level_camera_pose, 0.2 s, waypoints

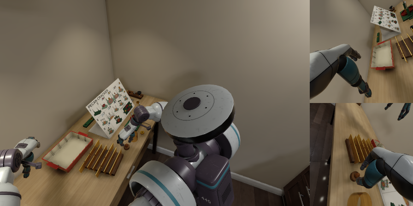R -145 948 729, -8 99 12, -82 0 -57, 17, tips 21 32 153, 23 84 155, 8 54 92. L -541 730 447, -28 95 9, 18 15 -97, 119, tips 21 14 152, 30 -130 154, 6 -130 154. Base. Camera 1011, 4 63 78, 100 -6 0
R464737432492599512418500443017t500500500i500500500m500500500 L365682362472595509518515403119t500500500i500500500m500500500 B500500500

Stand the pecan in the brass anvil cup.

R464742432492599512418500443017m500501501 L365683362
